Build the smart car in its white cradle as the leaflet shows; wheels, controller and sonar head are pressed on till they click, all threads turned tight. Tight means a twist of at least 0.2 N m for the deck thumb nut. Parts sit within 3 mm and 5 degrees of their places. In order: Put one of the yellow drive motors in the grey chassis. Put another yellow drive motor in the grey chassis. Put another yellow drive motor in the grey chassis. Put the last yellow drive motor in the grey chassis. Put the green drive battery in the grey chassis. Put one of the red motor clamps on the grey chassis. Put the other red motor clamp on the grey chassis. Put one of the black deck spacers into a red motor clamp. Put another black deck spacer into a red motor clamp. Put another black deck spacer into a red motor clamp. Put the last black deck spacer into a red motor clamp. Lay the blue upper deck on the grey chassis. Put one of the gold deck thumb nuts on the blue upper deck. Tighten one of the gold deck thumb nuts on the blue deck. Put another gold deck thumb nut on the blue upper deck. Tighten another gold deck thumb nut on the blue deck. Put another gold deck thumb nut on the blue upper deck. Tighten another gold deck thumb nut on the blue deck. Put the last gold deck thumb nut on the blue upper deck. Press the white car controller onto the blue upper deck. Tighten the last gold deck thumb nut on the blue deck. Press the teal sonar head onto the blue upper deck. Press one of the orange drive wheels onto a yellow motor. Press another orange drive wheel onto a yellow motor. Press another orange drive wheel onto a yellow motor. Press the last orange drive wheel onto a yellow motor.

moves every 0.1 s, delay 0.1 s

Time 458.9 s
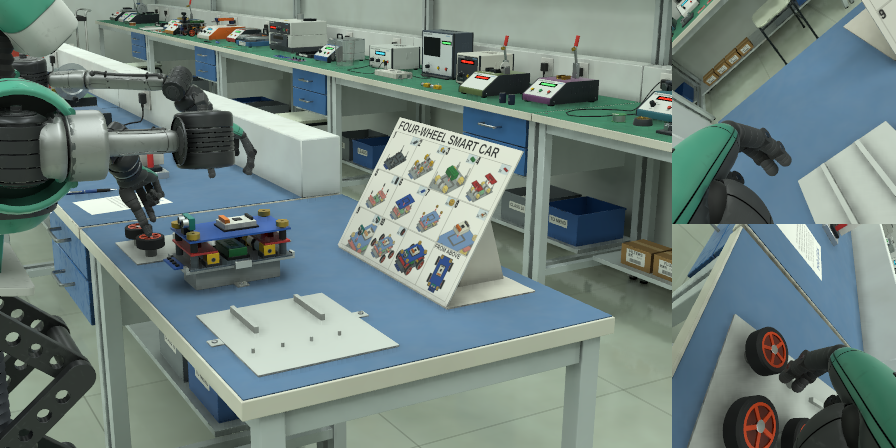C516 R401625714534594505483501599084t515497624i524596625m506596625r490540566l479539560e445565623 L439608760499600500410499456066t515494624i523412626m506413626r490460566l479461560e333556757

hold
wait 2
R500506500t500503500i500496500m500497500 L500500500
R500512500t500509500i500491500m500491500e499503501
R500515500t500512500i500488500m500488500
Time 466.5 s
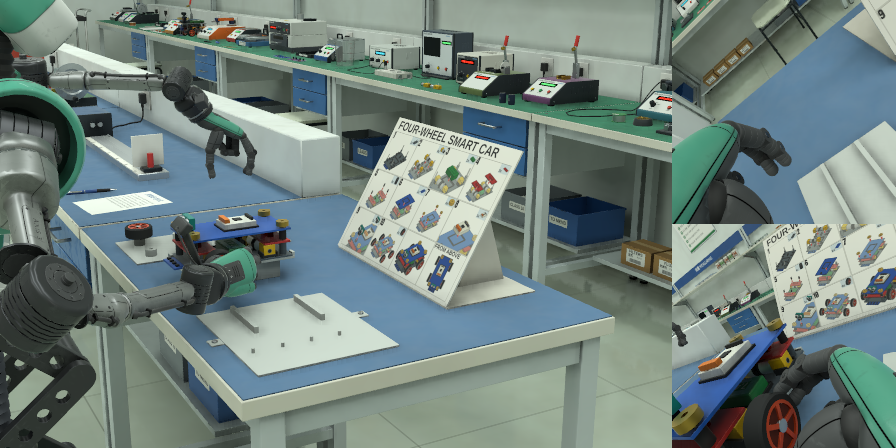C516 R446627651464533587589483543051t515513624i524579625m506579625r490542557l478541551e405598525 L439608760499600500410499456066t515494624i523412626m506413626r490460566l479461560e333556757

R498499503
R498500503
R498500504
R498499505
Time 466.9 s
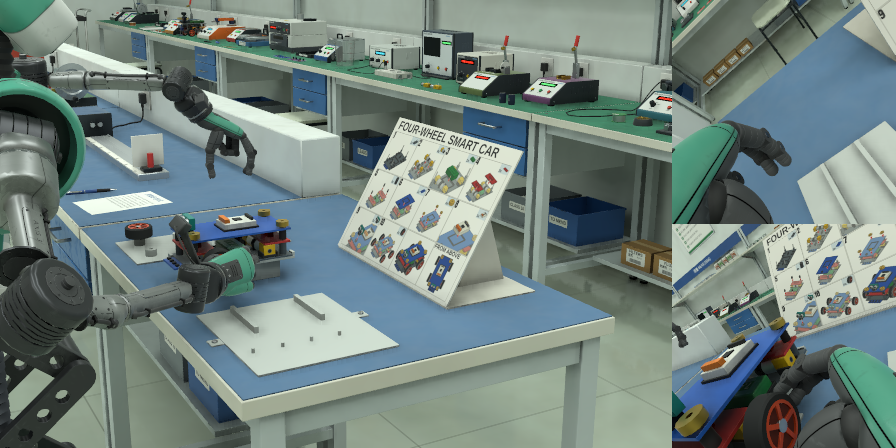C516 R445627652465532588589483542051t515513624i524579625m506579625r490542557l478541551e405599526 L439608760499600500410499456066t515494624i523412626m506413626r490460566l479461560e333556757

R497499505
R497500505
R498500504
hold
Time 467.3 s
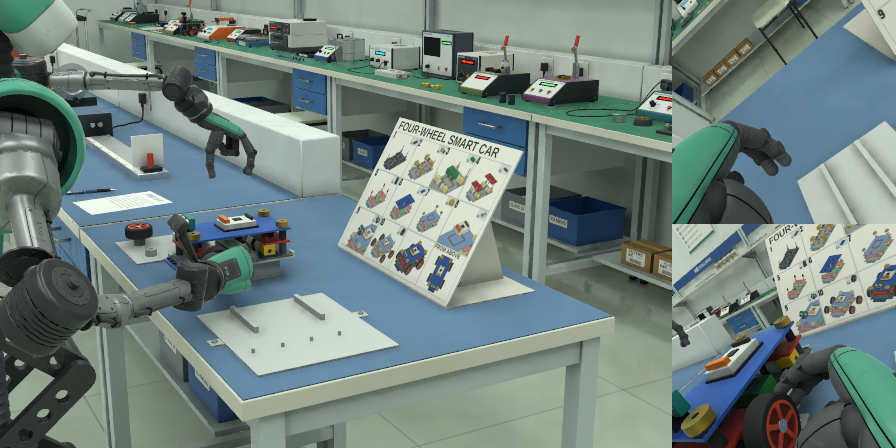C516 R444627654465532588589483542051t515512624i524579625m506579625r490542557l478541551e406599527 L439608760499600500410499456066t515494624i523412626m506413626r490460566l479461560e333556757

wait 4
Rt504536491i498482497m499483496
R499500501t506549483i498475494m499476493
R498500504t506550482i498474494r500501500
R496501507t506551481i497473493m500474492
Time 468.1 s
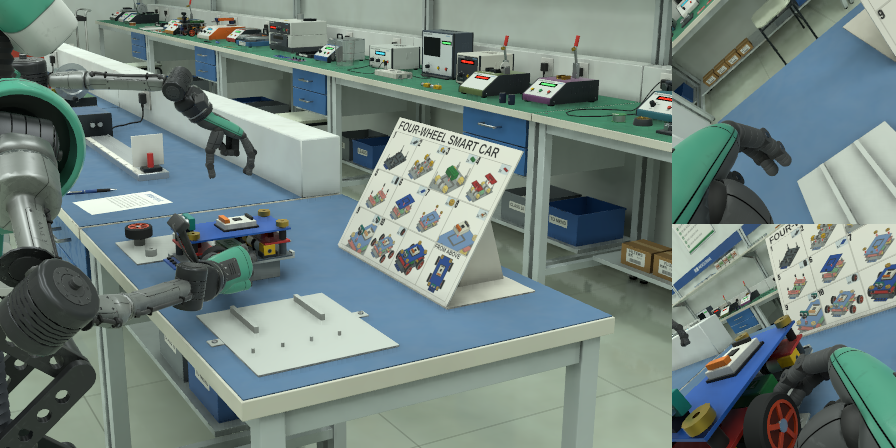C516 R444627655465532588589483542050t515513624i524578625m506578625r490542557l478541551e406599527 L439608760499600500410499456066t515494624i523412626m506413626r490460566l479461560e333556757

R495501510499500500500i497473493r499501499
R494502512
R493502513
R492502514
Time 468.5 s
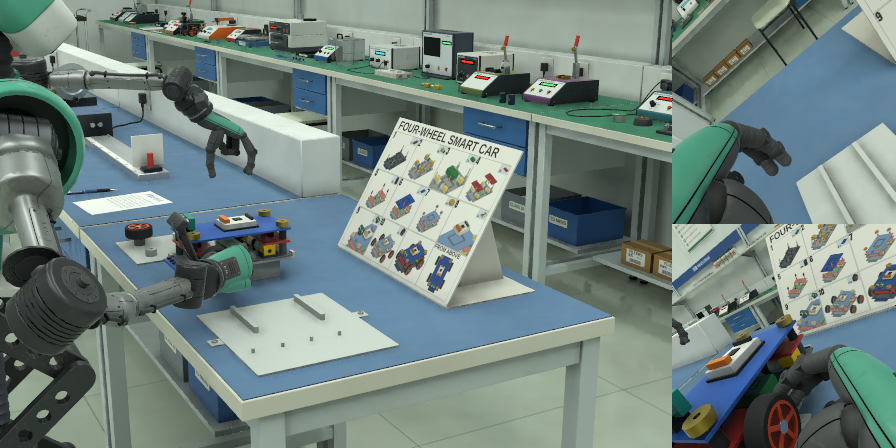C516 R444627655465533588589483542050t514512624i524577625m506577625r489543556l478541551e409598527 L440607758499600500410499456066t515494624i523412626m506413626r490460566l479461560e333556757

R491503515
R490503516
R490503517 L499502504
R489503518
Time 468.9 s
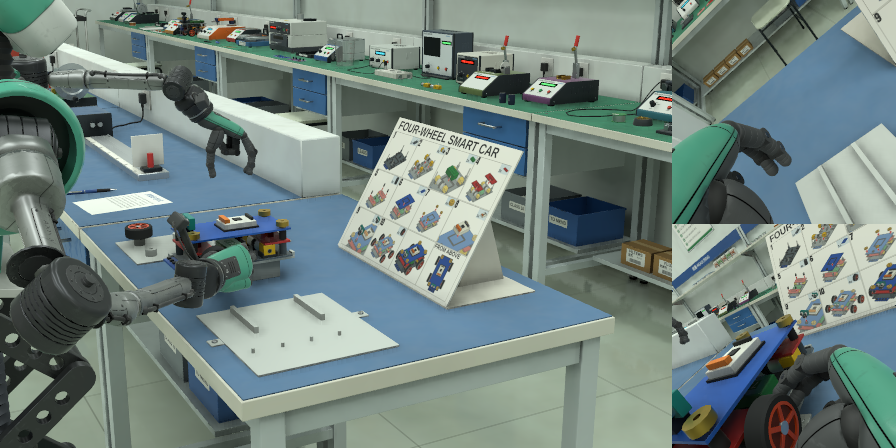C516 R444627656465533587589484542050t514511624i524576624m506576625r489543556l478541551e410598528 L440607758499600500410499456066t515494624i523412626m506413626r490460566l479461560e333556757

hold
R499500505499500500500 B500500500
hold
hold
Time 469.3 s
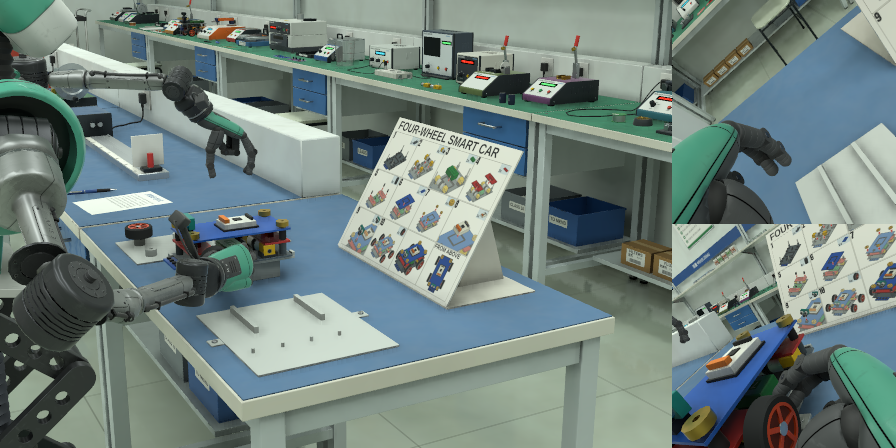C516 R444627655464534587589485543050t514511624i524575624m506576625r489543556l478541551e411597527 L439608759499600500410499456066t515494624i523412626m506413626r490460566l479461560e333556757

hold
hold
R497501506
R497500505
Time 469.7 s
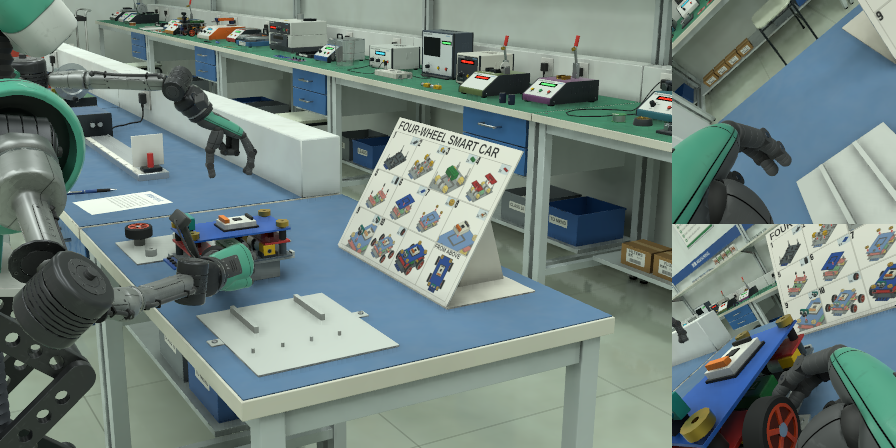C516 R444627656464534587589484543050t514510624i524574624m506575625r489543556l478541551e411597527 L439607759499600500410499456066t515494624i523412626m506413626r490460566l479461560e333556757

R498500504
R498500503
R498500502
R498500501
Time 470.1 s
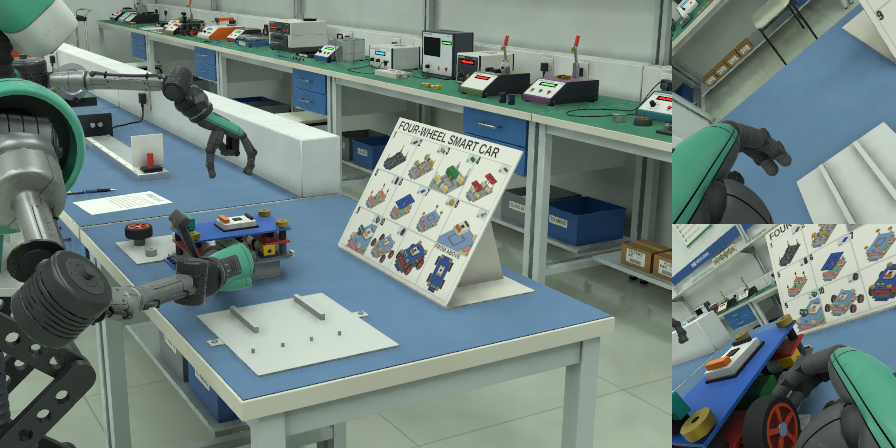C516 R444627655464534587589484543050t514510624i524575625m506575625r489543556l478541551e411597527 L439608759499600500410499456066t515494624i523412626m506413626r490460566l479461560e333556757

R499500501
hold
R497500504
R496500507t506553481m499477491
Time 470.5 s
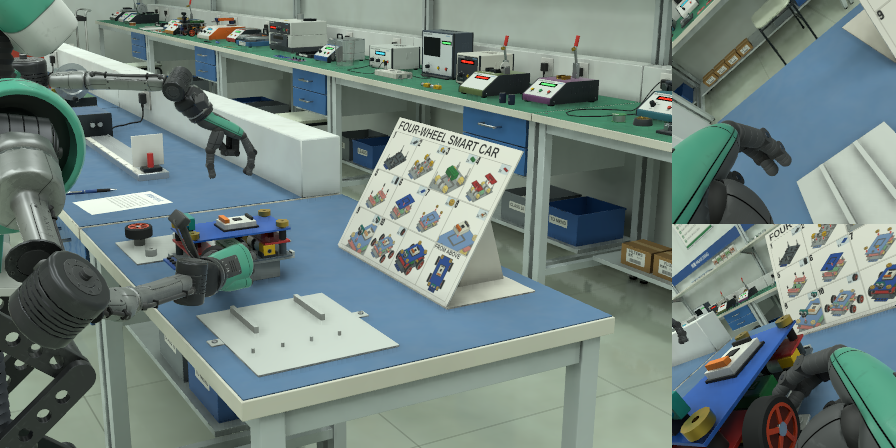C516 R444627655465534587589484543050t514510624i524575625m506575625r489543556l478541551e410597527 L439608759499600500410499456066t515494624i523412626m506413626r490460566l479461560e333556757

R494500509
R493500511
R493500513
R492500514
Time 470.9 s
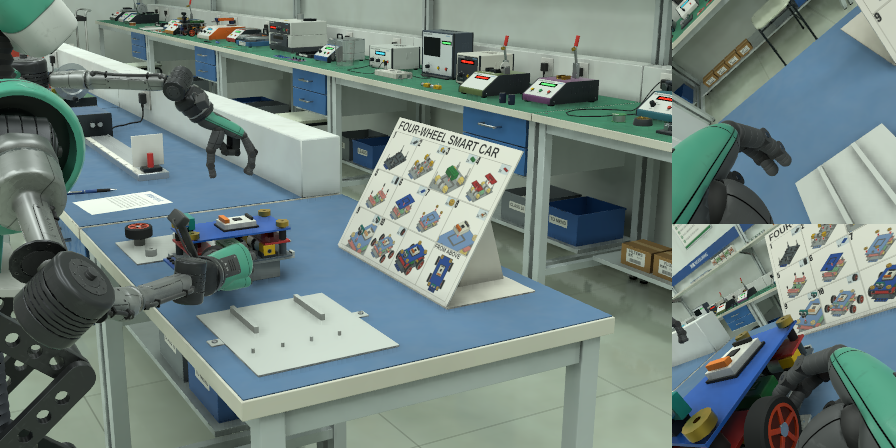C516 R444627656465535587589484542050t513510624i524574625m506575625r489543556l478541551e411596527 L440607758499600500410499456066t515494624i523412626m506413626r490460566l479461560e333556756

R491501514
R491501515
hold
R490501515
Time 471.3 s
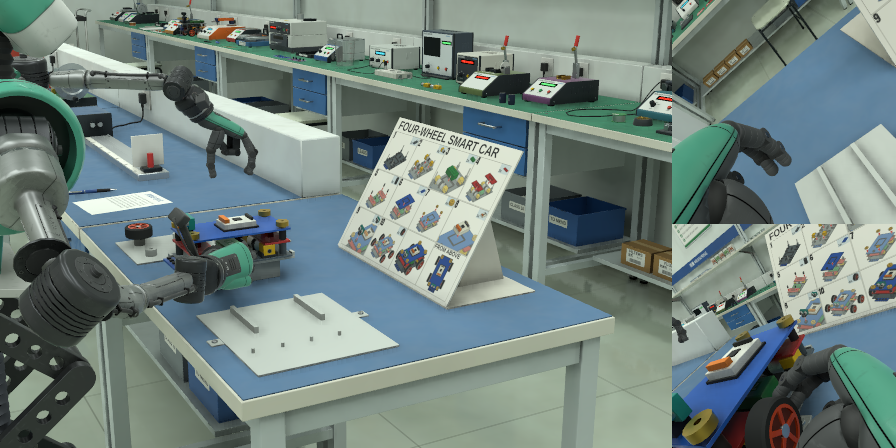C516 R444626656465535587589485542050t512509624i524573624m506574624r489543556l478541551e413596527 L440607758499600500410499456066t515494624i523412626m506413626r490460566l479461560e334556756

hold
hold
R490501516
R489501518
hold
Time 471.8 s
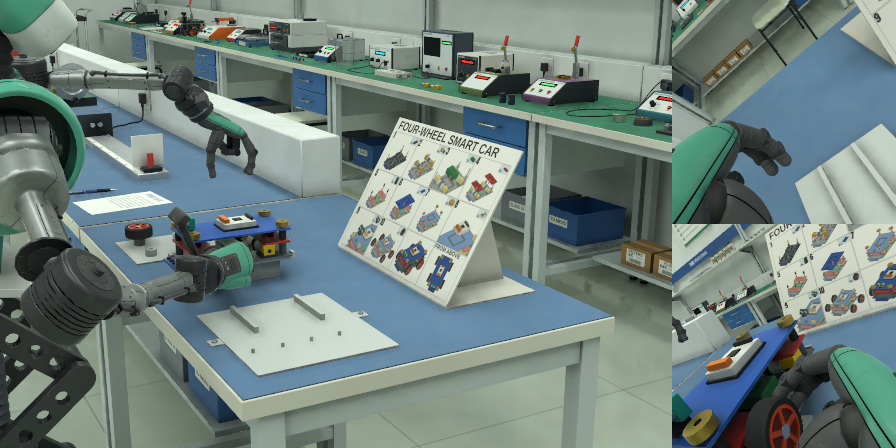C516 R444626656465535587589485543050t511509624i524573624m506574624r489543556l478541551e414595527 L440607758499600500410499456066t515494624i523412626m506413626r490460566l479461560e333556757

hold
R499500505499500500500
hold
hold
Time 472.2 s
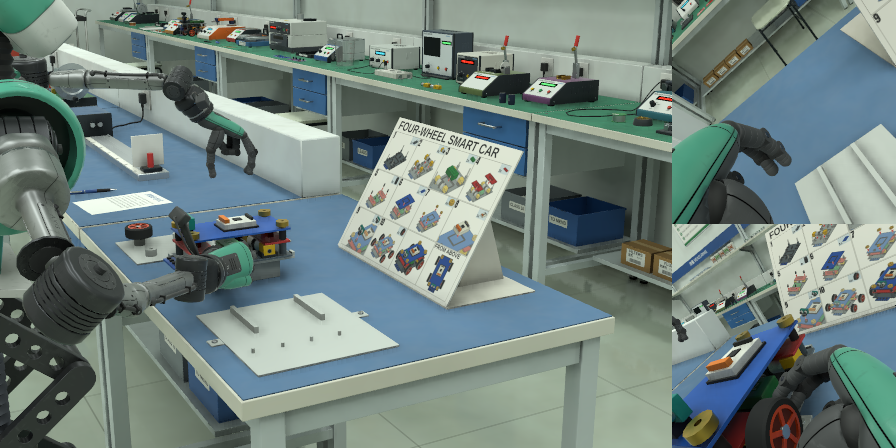C516 R444626656464536586589486543050t511509624i524573624m506574624r489543556l478541551e414594527 L440607758499600500410499456066t515494624i523412626m506413626r490460566l479461560e333556757

hold
hold
R495501507504500499500
R495502503506500499500
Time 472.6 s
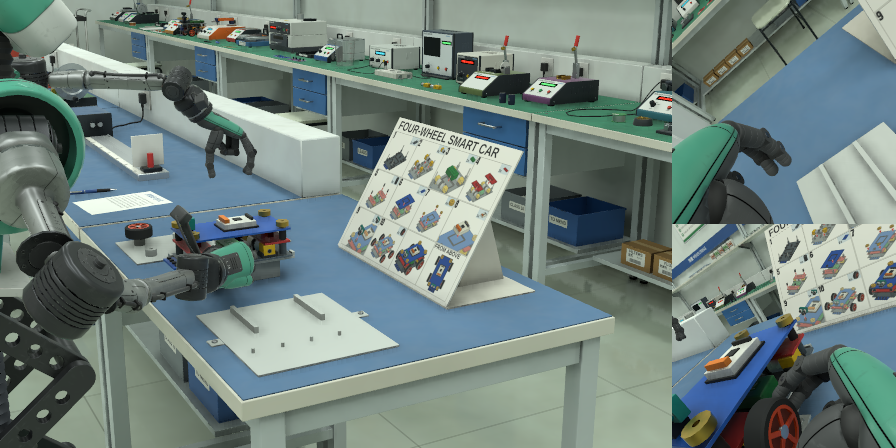C516 R444626656464536586589486543050t512509624i524573624m506574624r489543556l478541551e414593527 L439607759499600500410499456066t515494624i523412626m506413626r490460566l479461560e333556757

R496503500
R497502500502501499500
R498501500
hold
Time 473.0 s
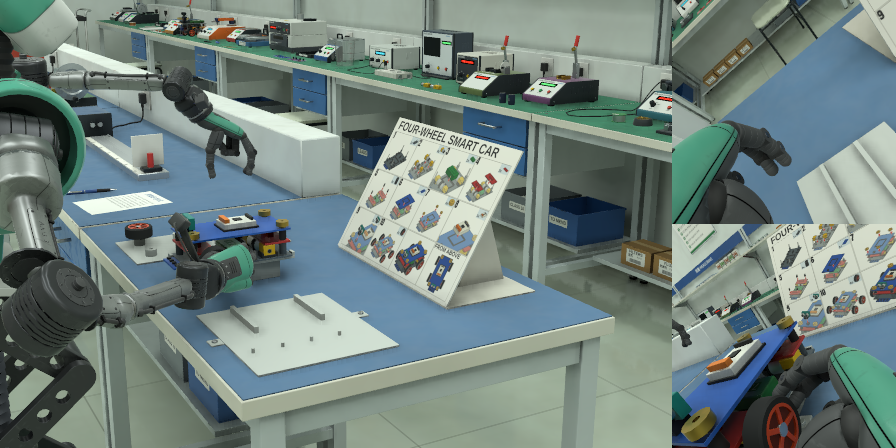C516 R444627655464532588589483542050t514510624i524574625m506575624r489543556l478541551e407600527 L439608759499600500410499456066t515494624i523412626m506413626r490460566l479461560e333556757

hold
R497501503500500500500t503542490i498481496m500482494
R497501505t501515499i499494499m500494499
R496501505t500499500i500501500m500501500
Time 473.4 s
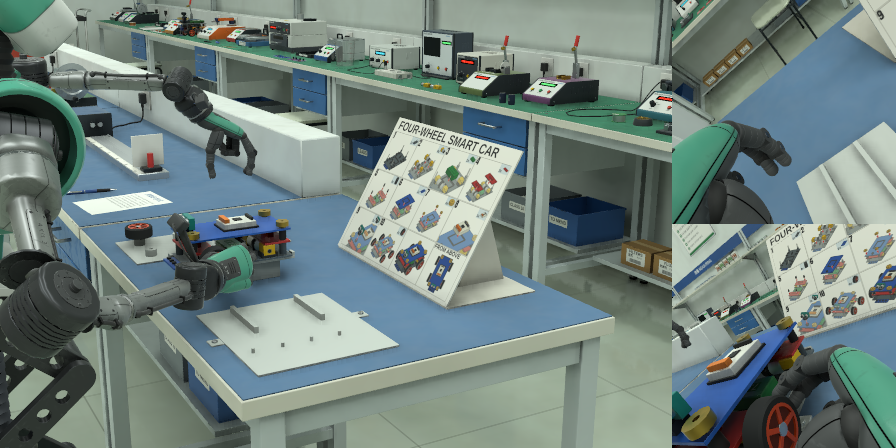C516 R444627655465532588589483542050t514510624i524575625m506575625r489543556l478541551e406600527 L439608759499600500410499456066t515494624i523412626m506413626r490460566l479461560e333556757

R496501504500500500500t500499500i500501500
Rt500499500i500502500m500501500
R498500502t500499500i500502500m500502500
R501500496t501496499i500505500m500505500r500499501l500499501
